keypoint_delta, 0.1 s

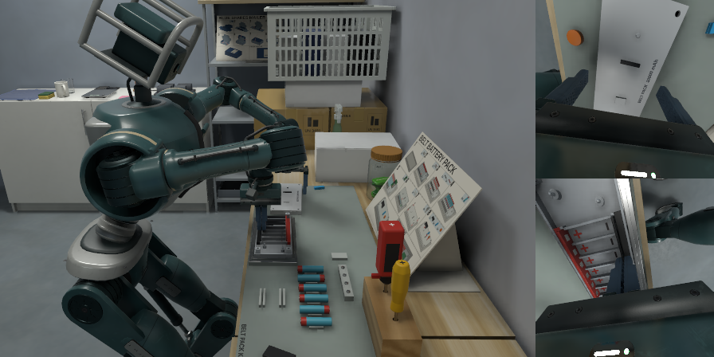R -25 596 1097, 0 100 -1, -100 0 3, 2. L 55 596 1341, 0 100 0, 100 0 -8, 110. Base. Camera 643, 0 38 92, 100 1 0

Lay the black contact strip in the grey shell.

R500500500511500500489500500 L500500500
